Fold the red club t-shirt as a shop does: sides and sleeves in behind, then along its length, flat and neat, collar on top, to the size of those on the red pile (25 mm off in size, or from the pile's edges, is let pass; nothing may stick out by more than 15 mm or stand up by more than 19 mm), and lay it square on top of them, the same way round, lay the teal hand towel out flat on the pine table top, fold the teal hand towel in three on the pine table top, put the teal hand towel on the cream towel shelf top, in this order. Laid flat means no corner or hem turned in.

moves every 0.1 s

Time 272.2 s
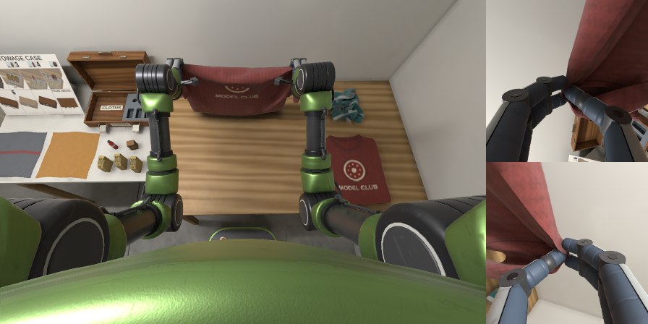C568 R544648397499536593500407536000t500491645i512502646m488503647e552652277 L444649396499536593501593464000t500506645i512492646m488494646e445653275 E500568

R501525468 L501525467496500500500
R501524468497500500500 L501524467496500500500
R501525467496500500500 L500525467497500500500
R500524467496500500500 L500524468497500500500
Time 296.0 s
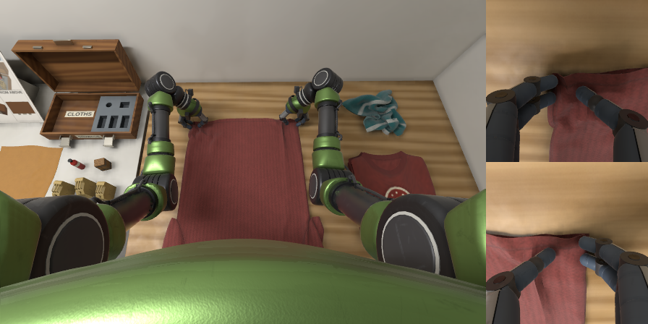C568 R550700377502600501600498508027t500478645i512522647m488522646e559647292 L449700373497600500600503494019t500518643i512482645m488481645e441648287 E500568

R498503499t500505500i500495500 Lt500476489i500520493m500520493
R498503499t500505500i500495500m500495500 L502500499i500517494m500517494
R498502498t500504500i500495500m500495500 L502499499t500488494i500512495m500513496
Rt500504500i500495500m500495500 L502499499t500488495i500512496m500513496
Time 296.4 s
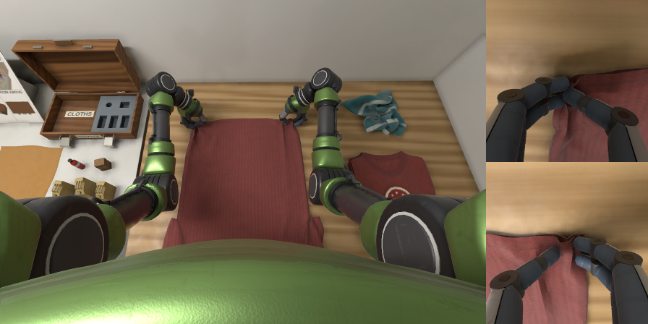C568 R550700377502600501600498508015t500483645i512516647m488516647e559647291 L450700373497600500600503494000t500504638i512494642m488492642e442648287 E500568

R499502498t500504500i500495500m500495500 L502499500t500487494i500512495m500513495
Ri500495500m500495500 Lt500486494m500514495
Rt500503501i500495500m500495500 Lt500485493i500513494m500515494
Rt500503501i500495500m500495500 L500500499t500485492i500514494
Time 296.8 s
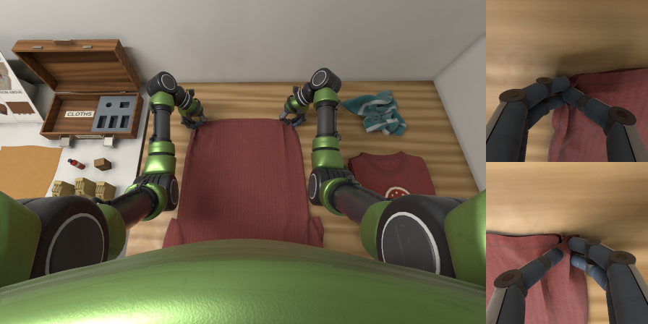C568 R549700376502600501600498508006t500487645i512510647m488511647e559647291 L450700373497600500600503494000t500503640i512494643m488492644e442648287 E500568

Rt500504500i500495500m500495500 Lm500516492
Rt500505500i500494500m500495500 Lt500484491i500515493m500517492
Rt500500499i500494500m500494500
Rt500499500i500493500m500494500
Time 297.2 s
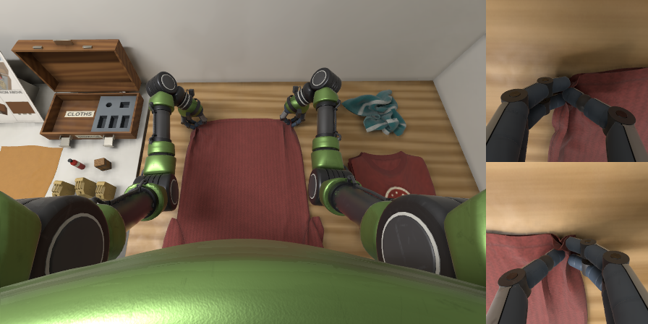C568 R549700377502600501600498508001t500489646i512506648m488507647e559647291 L450700373497600500600503494000t500503640i512495644m488492644e442648287 E500568

Ri500494499m500493499
Rt500512495i500491495m500491495
Rt500524488i500483490m500484490
Rt500531482i500477486m500478486
